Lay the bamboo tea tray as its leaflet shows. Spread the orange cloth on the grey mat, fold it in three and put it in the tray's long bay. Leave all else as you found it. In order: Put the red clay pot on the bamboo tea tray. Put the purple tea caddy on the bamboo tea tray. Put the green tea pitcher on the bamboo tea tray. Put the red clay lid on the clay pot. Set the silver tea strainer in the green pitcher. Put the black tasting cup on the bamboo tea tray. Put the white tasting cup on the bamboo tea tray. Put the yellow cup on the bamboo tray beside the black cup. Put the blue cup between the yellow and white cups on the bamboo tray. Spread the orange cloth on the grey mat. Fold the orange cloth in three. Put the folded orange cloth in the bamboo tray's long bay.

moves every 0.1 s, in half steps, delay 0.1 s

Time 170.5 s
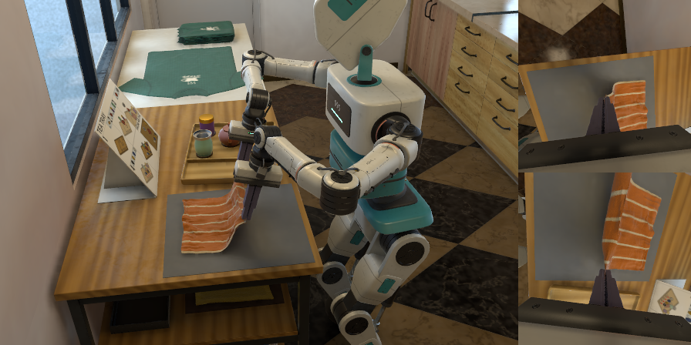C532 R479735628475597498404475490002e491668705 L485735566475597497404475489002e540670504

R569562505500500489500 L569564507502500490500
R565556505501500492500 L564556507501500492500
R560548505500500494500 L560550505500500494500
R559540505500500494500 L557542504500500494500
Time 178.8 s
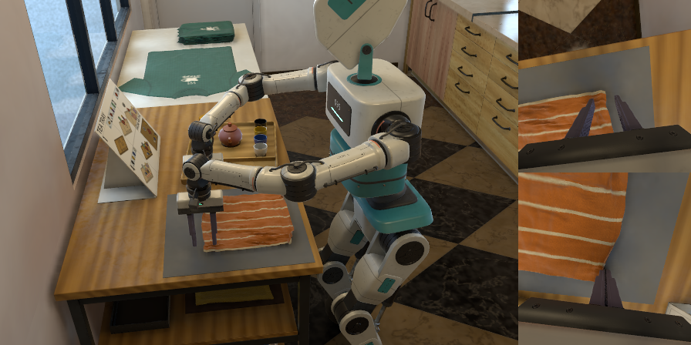C532 R448760626500600500400500491002e488683689 L451755565500600500400500491048e519681534

hold
L502504496501500498500
L503506493
L504512491501500498500
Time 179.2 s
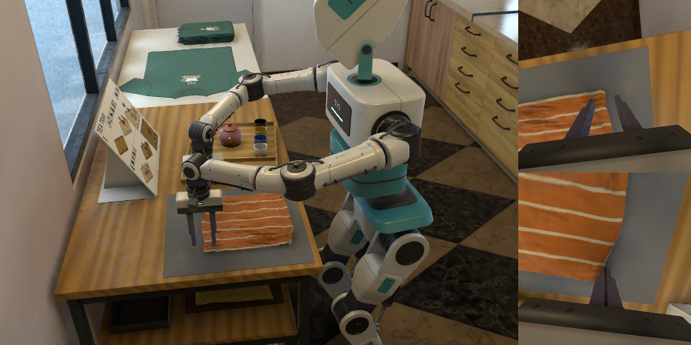C532 R448760626500600500400500491002e488683689 L451755565500600500400500491048e519681534

L504518491502500496500
L503520493
L502518496499502497500
L501514498
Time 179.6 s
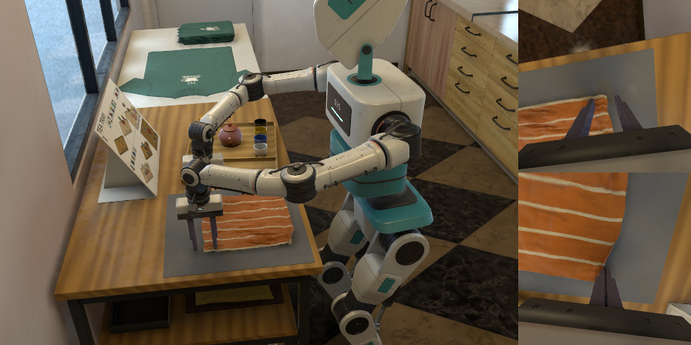C532 R448760626500600500400500491002e488683689 L452758563502600501400502491048e519682534

L500510500500500500494
L504504500
L509504499500500500494
L513504501
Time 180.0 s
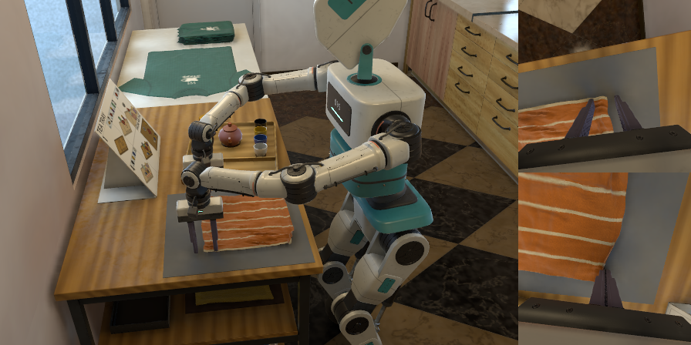C532 R448760626500600500400500491002e488683689 L452760563503600501400503492047e519683534

L513504501500500500494
L513504499
L512506498501500498494
L509506499
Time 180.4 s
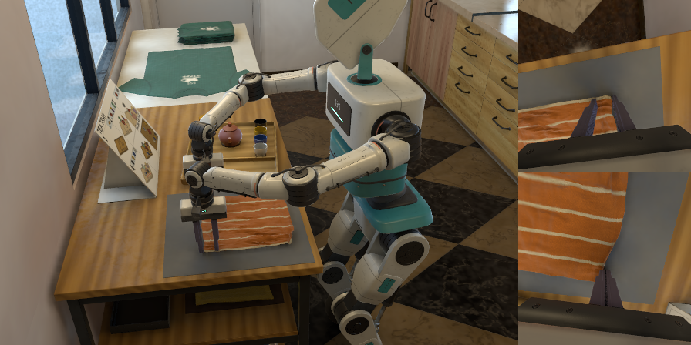C532 R448760626500600500400500491002e488683689 L455760563502600500400502492035e521683531

L504506500500500500494
hold
L500506500500498500494
hold
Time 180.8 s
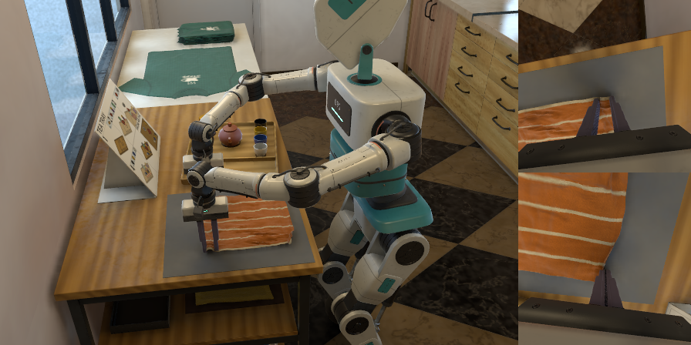C532 R448760626499600500400499491002e488683689 L456760563502600501400502492023e521683530

L498506499500500500494
hold
L496506498500500500496
hold
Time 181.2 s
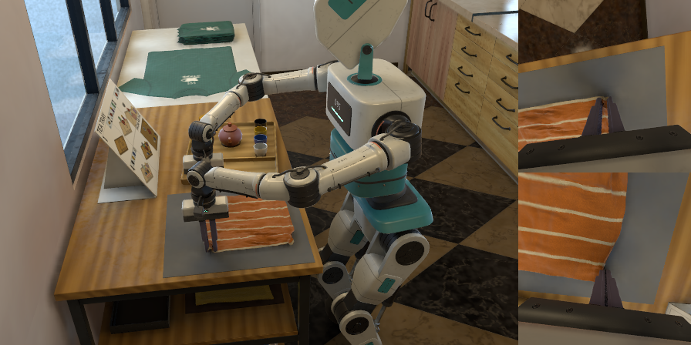C532 R448760626499600500400499491002e488683689 L456760563503600501400503492012e521683530

L496506498499500502497
hold
L498506499
hold
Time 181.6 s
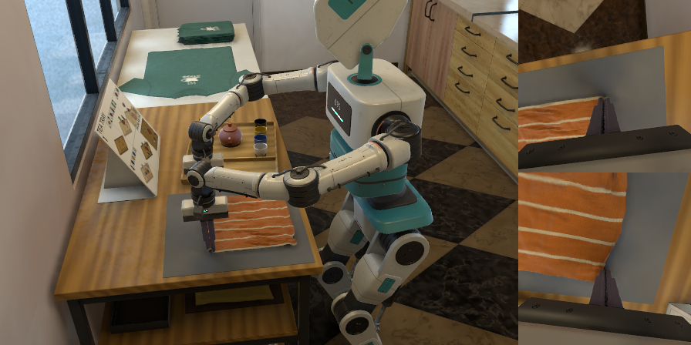C532 R448760626499600500400499491002e488683689 L456760563503600500400503492002e521683531

L498504499
R506500500 L504500500
R514492502 L511492500501500503500
R527478502499500502500 L521478502500500504500
R538466503500500504500 L531466504499498508500
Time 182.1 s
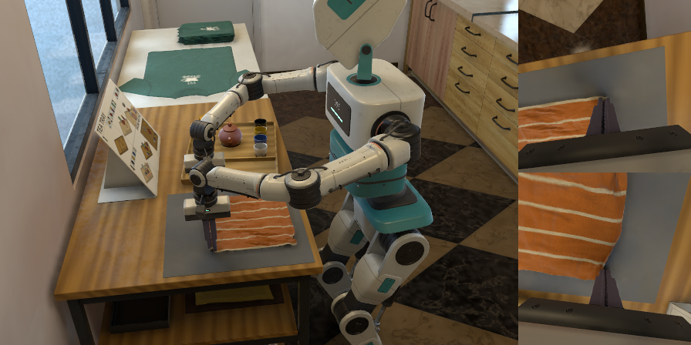C532 R450758626499600500400499491002e488682690 L458759563502600500400502492002e522683528

R546458504501500509500 L543458507499498513500
R555456503499498513500 L552458506500498515500
R561464504498498516500 L556464506498498521500
R565476505497500523500 L559476509498500525500
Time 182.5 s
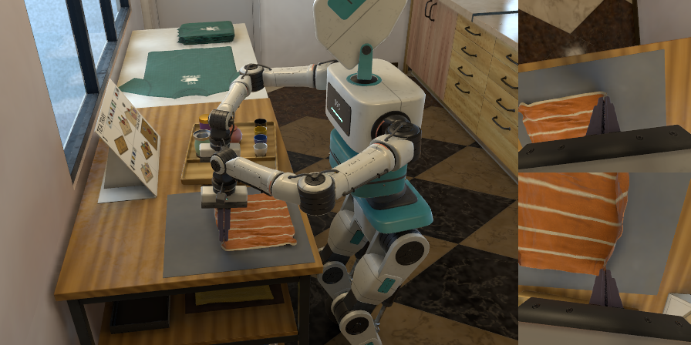C532 R461750627490600499401490490002e489678698 L467750565490600499401490490002e529679517

R568494504498500527500 L561494510498500527500
R566508503499498528500 L562510508498498527500
R559520503499498523500 L557522508499498523500
R553530502499498519500 L548530509499500519500
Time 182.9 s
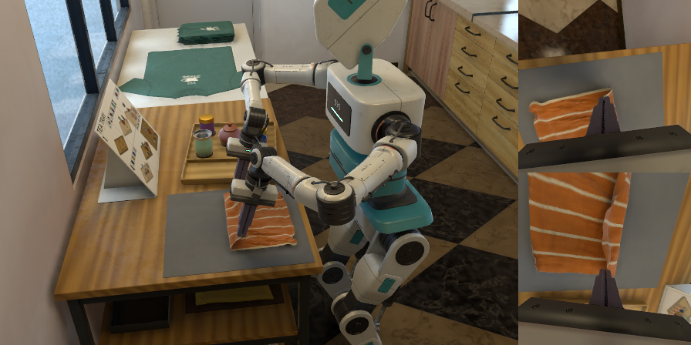C532 R475749628470595497405470490002e491677705 L481749567470595496405469490002e539678506

R544532503499500513500 L538530507499500513500
R533528503501500509500 L531528504501500509500
R523520501500500506500 L523520503500500506500
R515514500500500504528 L512514503498500504528
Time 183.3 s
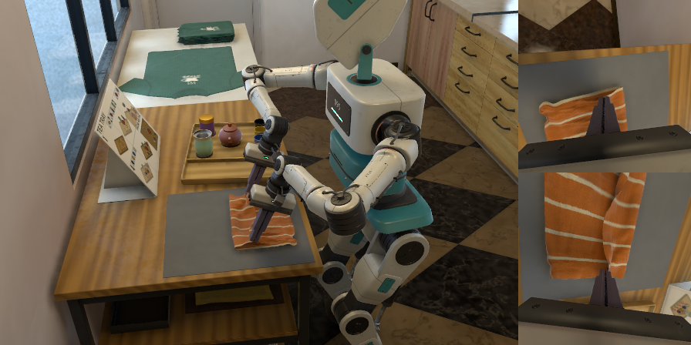C532 R484755629461592496408461490002e491681704 L489755568461592496409460490002e544683502

L506506502
L502502501
R500500500
hold
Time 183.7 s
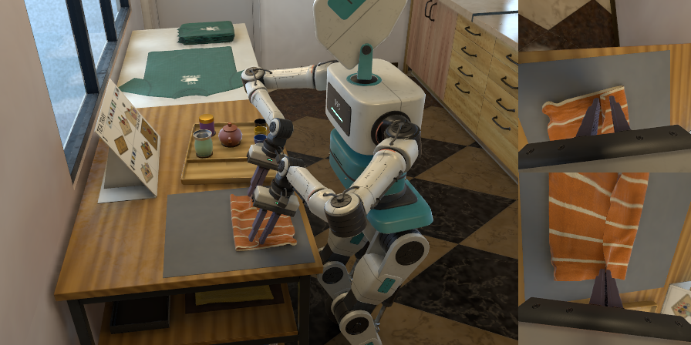C532 R485756629460592496409460490002e491683703 L490757568460591495409459490030e544684502

hold
hold
hold
hold
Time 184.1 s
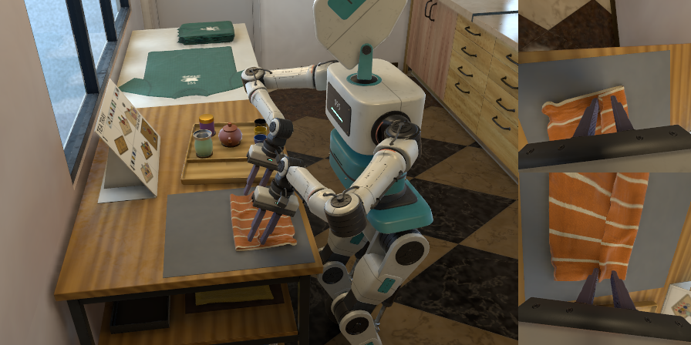C532 R485756629460592496409460490030e491683703 L490757568460591495409459490030e544684502

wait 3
R508496501500500496500 L506498500502500496500
R516492502499500491500 L515492500501500492500
R525480502502500486500 L528480501502500486500
R538468503503498477516 L540468503503500477516
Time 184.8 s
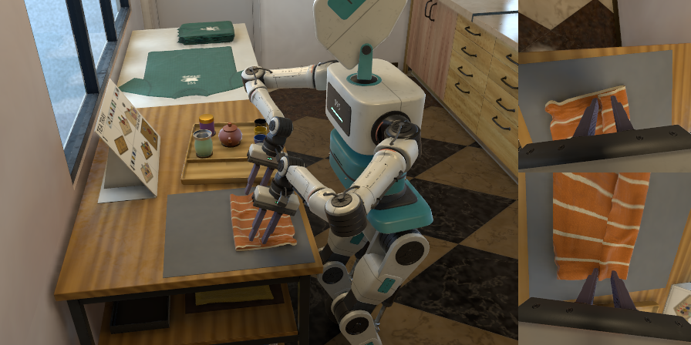C532 R487755629463593496408463490030e491682703 L491756568462593496408462490030e544684502

R552456504501498470500 L556454506504500469500
R562448506503500467500 L569446507504500465500
R563450504503500467500 L571448505503500467500
R556458501503500471500 L565456505501500470500
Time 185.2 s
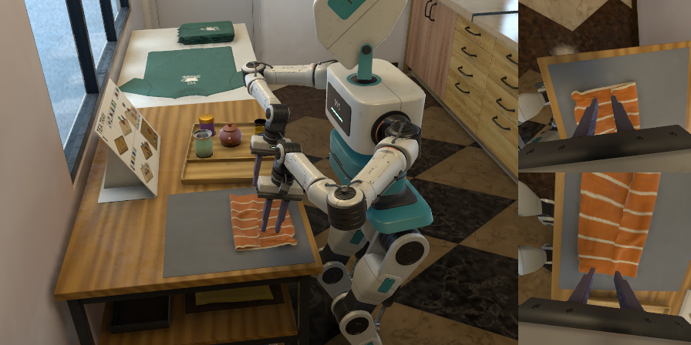C532 R498746630483598498402483489046e491678705 L503746570482598499402482489041e544678501

R542470504503500477500 L548470505500500478500
R527482502502500486500 L531482504502500486500
R513492501 L516492502
hold
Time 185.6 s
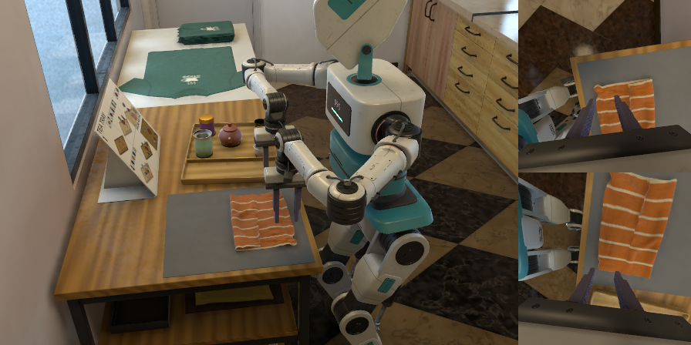C532 R507739631500600499401500489046e491675705 L514739571499600500401499489046e544675501

hold
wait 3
R498502499
hold
hold
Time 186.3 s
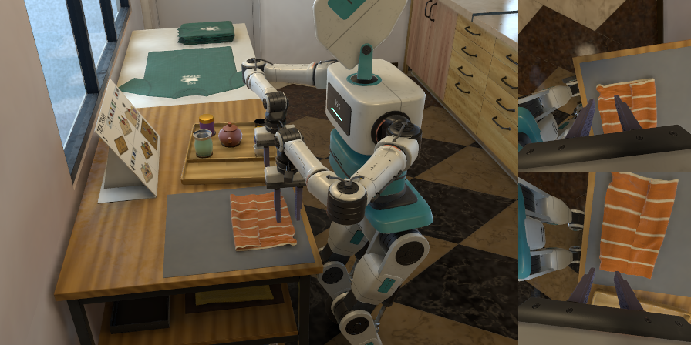C532 R507739631500600500401500489046e491675704 L514739571500600501401500489046e544675501

hold
R503510499 L503510499
R506522500 L507524499
R511540500500498500500 L512540496497498501500
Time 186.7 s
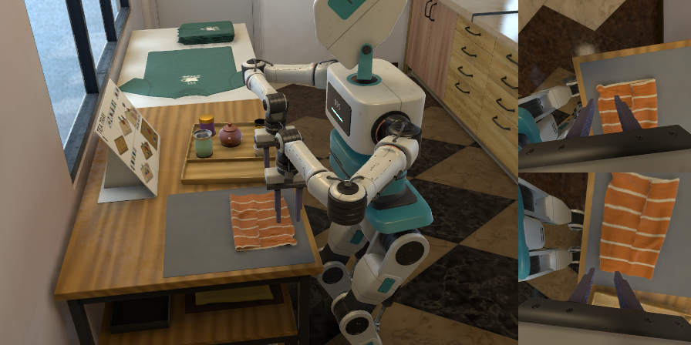C532 R508740631500600500401500489046e491676704 L515740571499600501401499489046e544675501

R515554500499498502500 L515554495
R515560500 L514560497
R510560497501500503500 L512560496499500502500
R505552498501500503500 L507552499
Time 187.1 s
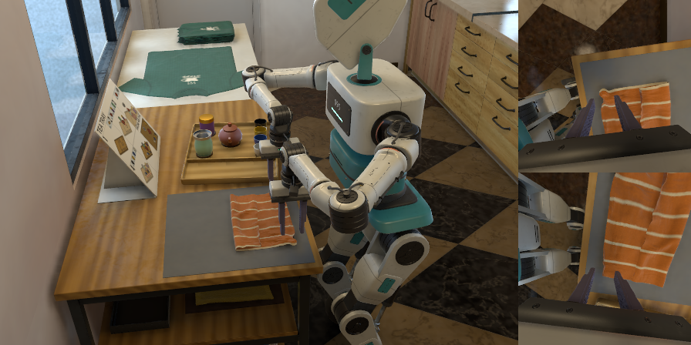C532 R510752631499600500401499488046e491682704 L518752570499600499401499488046e546680501

R503540499 L503540499
R502524501 L500526500
R500512500500500500494 L498514499500500500494
R496506500 L496504498
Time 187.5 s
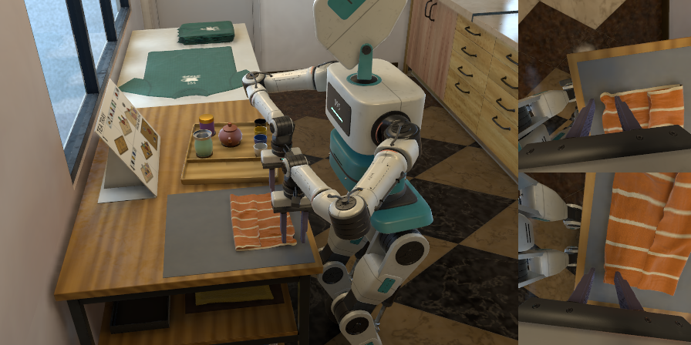C532 R511760631498600500401498488046e492687703 L518760570498600499401498488046e546685501

R492504499500500500494 L492504499500500500494
R487504499 L492504499500500500494
R489504500498500499494 L488504497
R487504499 L490504498501500498494
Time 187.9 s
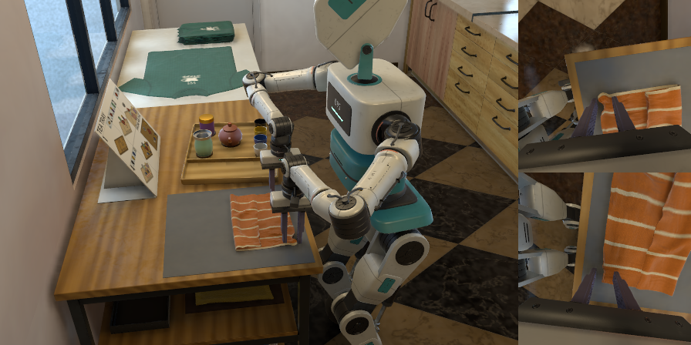C532 R510760630498600500401498488033e492687703 L517760570498600499401498488034e546685501

R489504500501500498494 L487504499
R489504500 L492506499500500500494
R494504500500500500494
L498506499500498500494
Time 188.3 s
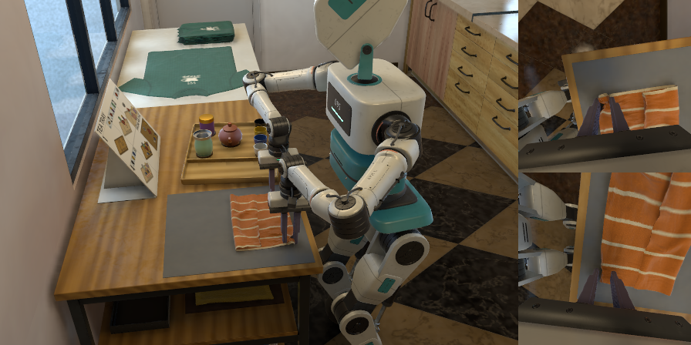C532 R508760630498600500401498488021e492687703 L516760569498600499401498488022e546685501

R498504499500500500494
L502506501501500498494
R500504500500500500494
L504506500501500498497
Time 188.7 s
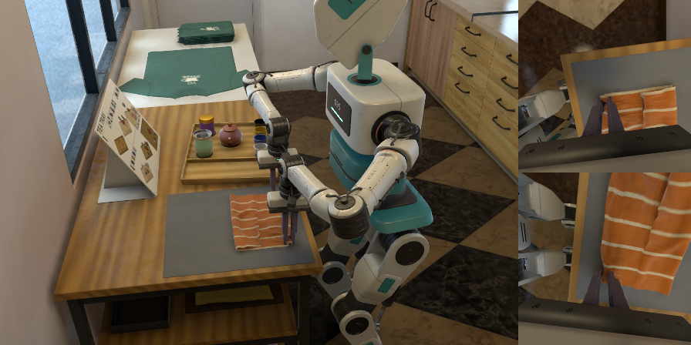C532 R508760630497600500401497488009e492687703 L515760569497600499401497488011e546685501

R502504501499500497497
L504506500501500498497
R502504501501500498497
hold
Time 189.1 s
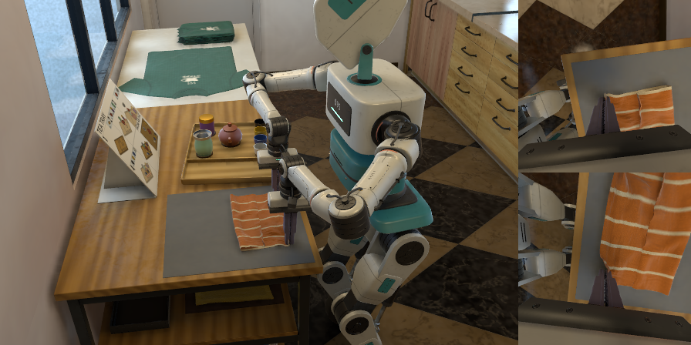C532 R508760630498600499401498487002e492687703 L515760569497600499401497487002e546685501

hold
L503506499499500497497
R499502502 L500504500
R493496501501502498504 L494498500502500496500
R485486500500502496500 L483488499502502494504
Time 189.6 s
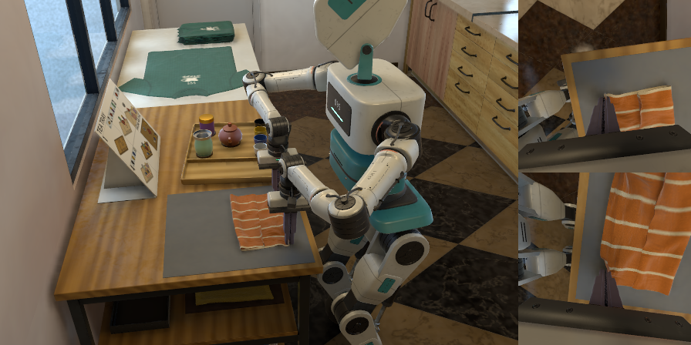C532 R508760630498600500401498487002e492687703 L515760569498600499401497487002e546685501

R472474499500500494500 L470474499500502494500
R461464499501500492500 L460464499499500491500
R453458498501500487500 L450458497501500487500
R445460497502500484500 L443460496501500481500
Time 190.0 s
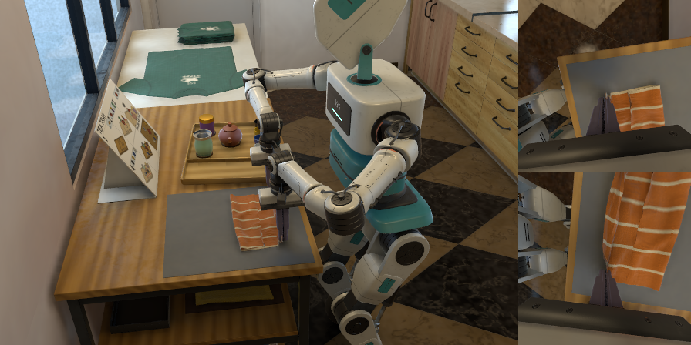C532 R502755630503600500401503488002e492684704 L509755569503600500401503488002e543683503

R439470496503502477500 L437470496501500477500
R436484498502502473500 L434484497502500473500
R436500498502500473500 L434500499503502471500
R439514496502500475500 L436514498502502475500
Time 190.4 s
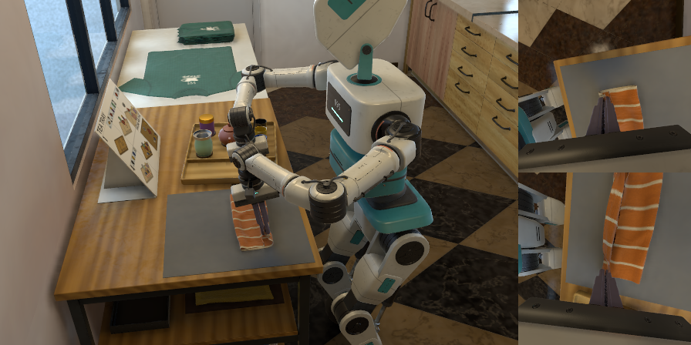C532 R489748629520598502403520489002e490681701 L496748568521598502403521489002e533680512

R444526499503500477500 L443526496502500479500
R452530500502500484500 L452532495501500483500
R461532499502500490500 L461534495500500489500
R472526499500502494500 L471528497499500493500
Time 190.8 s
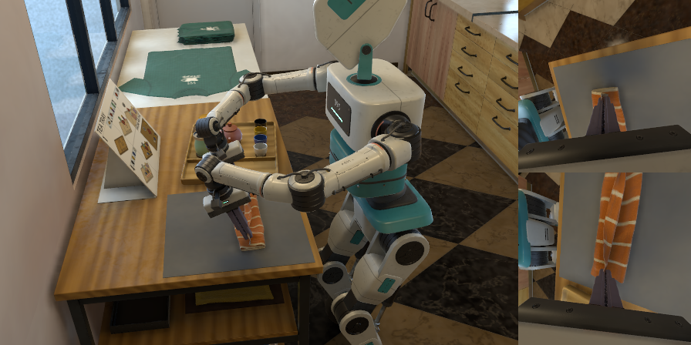C532 R477752628537593504408537489002e489684691 L483752568538592505408539490002e522683527

R483518499502502496500 L482520497
R489510500501500498528 L490512498500500500528
L494506498
hold
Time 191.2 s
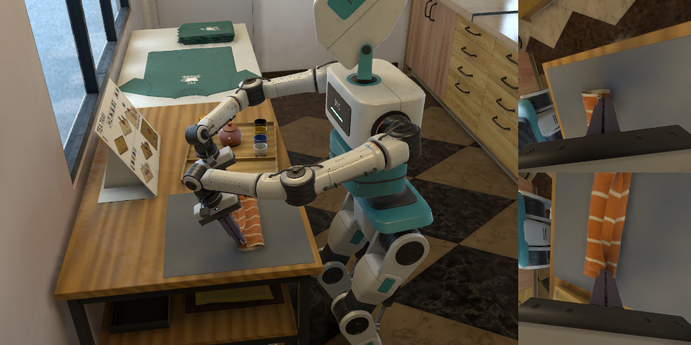C532 R473756628541591504409541490002e489686686 L479757567542591505410542491002e519685535

hold
hold
L500500500
hold
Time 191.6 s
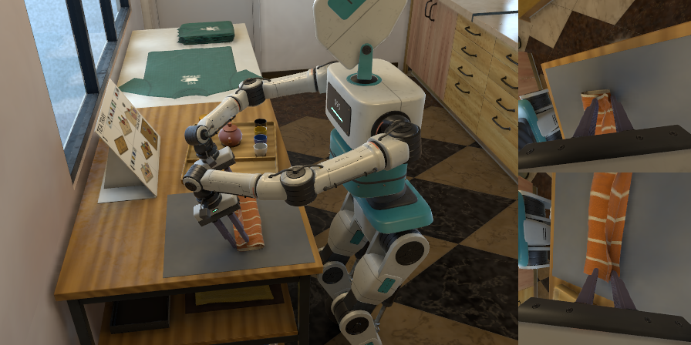C532 R473756628541591504409541490030e489686686 L479757567541591505410542491030e519685535

hold
hold
hold
R494498500500500504500 L479490498498500510500
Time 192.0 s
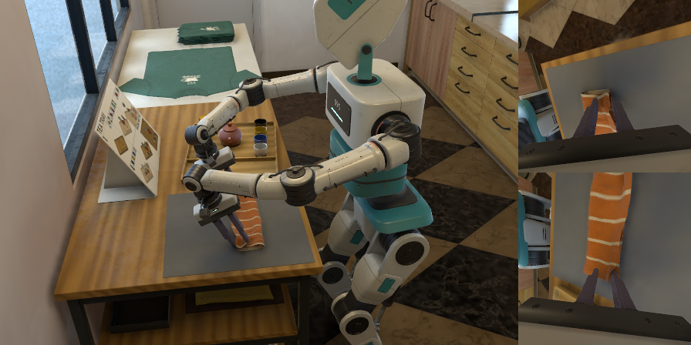C532 R473756628541591504409541490030e489686686 L479757567541591505410542491030e519685535

R486494498499500508500 L460478497498500521500
R479484498499502513500 L460464497498500525500
R473474498499506517500 L471458497497500523500
R476468496500514522500 L484466496498500514500
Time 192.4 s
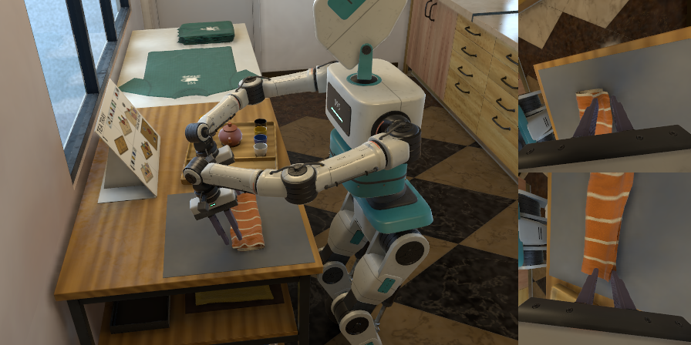C532 R470755628536593504407536490030e489685687 L473753566530595503405530490030e520681532

R481470499500524522522 L500478496500500506500
R494476500499536517500 L514476486500500504500
R506482500501546513500 L527464476500500506500
R514488502503552510500 L540452465499498508500
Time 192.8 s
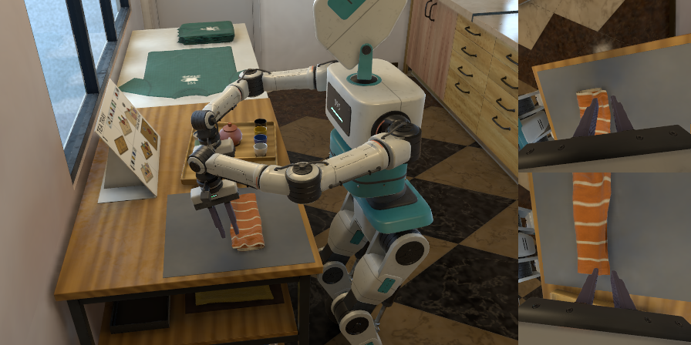C532 R466749628521598499403521508030e489680694 L472746565522598502403522490030e522678526

R514492502503556508500 L551446454500500511500
R514494502503556508500 L559444446500500511500
R516492502504556506500 L565442442499500513540
R517492505504556506500 L565442442499500513540
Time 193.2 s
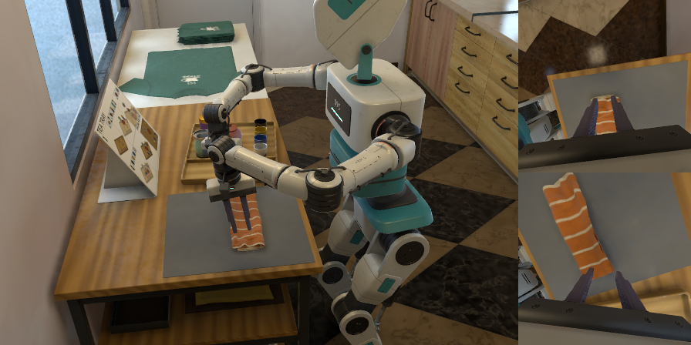C532 R469746628512599494412513546052e490679701 L482735556513599502401513489030e534672510

R517494505505556504500 L564446444497500512540
R517494507507556505500 L555454451498500510540
R517494507507556505500 L544462462500500506540
R515494506507556503500 L530474474498500504536
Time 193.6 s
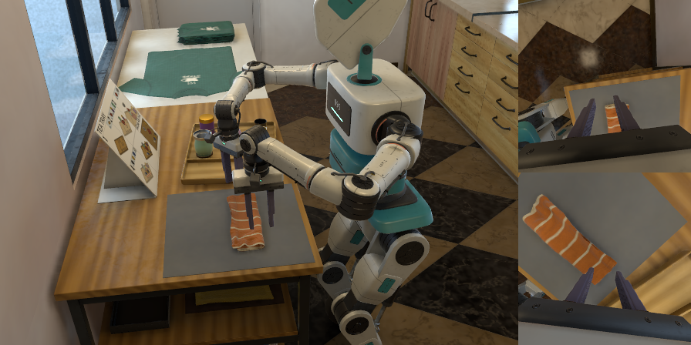C532 R473745629504600494439508579052e491678705 L496723544502600500401502489054e551668497

R515494506508554501500 L518484483499500502500
R516494504506548500500 L507494492
R514494503506538502500
R507496503504526502500 L500500500
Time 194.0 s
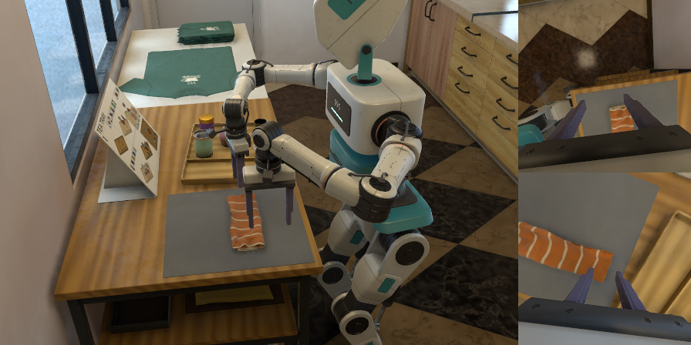C532 R477743630501600498475502597052e491677705 L501719540500600500401500489090e558667493

R504498502503516499500
R504500502501508498500
R502500501500502500500
hold
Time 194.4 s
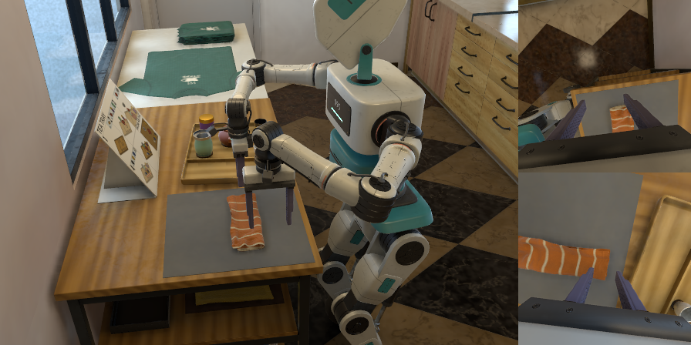C532 R478743631500600500489500599052e491676705 L501719540500600500401500489090e557667493

hold
R498508499500500500504 Le500510500
R498518499498500499500
R499532497496498498500
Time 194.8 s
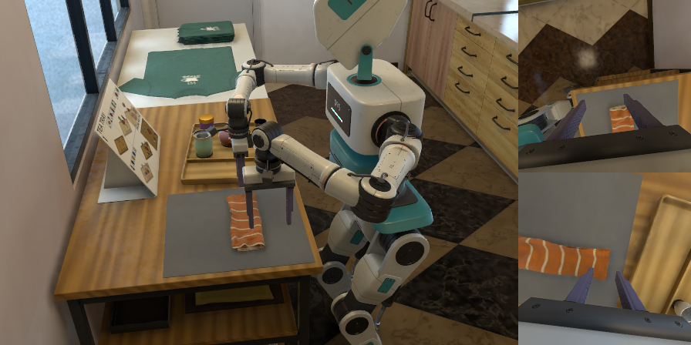C532 R478744631500600500489500599052e491677705 L501719540500600500401500489090e557668494

R497542497496498500500
R497552497496498500500
R497554497494498500500
R498544499
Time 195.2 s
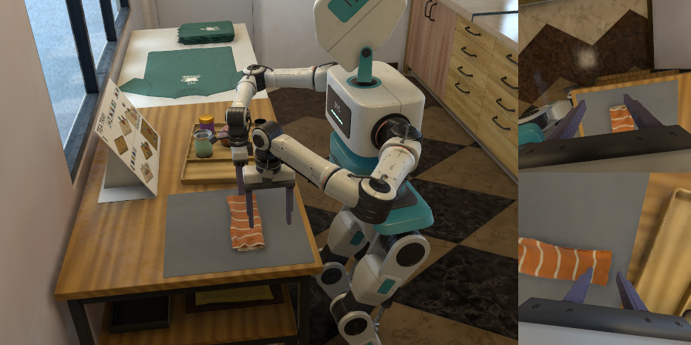C532 R477752630500600497488503599056e492682706 L501719540500600500401500489090e557669494

R498530499
R500518500
R501510498500500500494
R501506492
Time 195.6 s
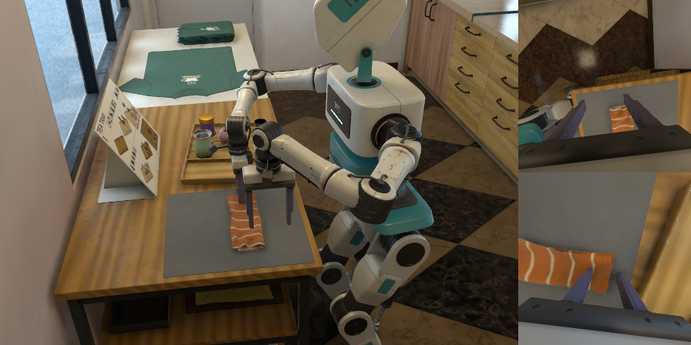C532 R477760630501600495487505599056e492686706 L501719540500600500401500489090e557669494

R502504486
R504504480
R504506480
R503506482497500501494
